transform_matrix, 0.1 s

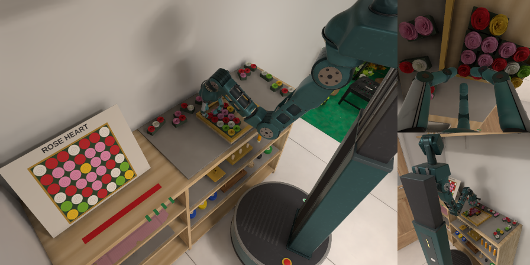R 490 -63 837, 0 0 -100, -81 59 0, 32, tips 0 -24 152, 21 12 152, -22 13 152. Base. Camera 129 765 1731, 29 -58 -76, -89 -45 0
matrix: -0.587 -0.810 0.001 0.490 -0.810 0.587 0.004 -0.063 -0.004 0.002 -1.000 0.837; gripper: 0.032; thumb: 0.000 -0.024 0.152; index: 0.021 0.012 0.152; middle: -0.022 0.013 0.152
base: 0.000 0.000 0.000

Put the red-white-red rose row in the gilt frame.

matrix: -0.576 -0.817 0.002 0.509 -0.817 0.576 0.004 -0.046 -0.004 0.001 -1.000 0.856; gripper: 0.035; thumb: 0.000 -0.026 0.152; index: 0.022 0.013 0.152; middle: -0.023 0.013 0.152
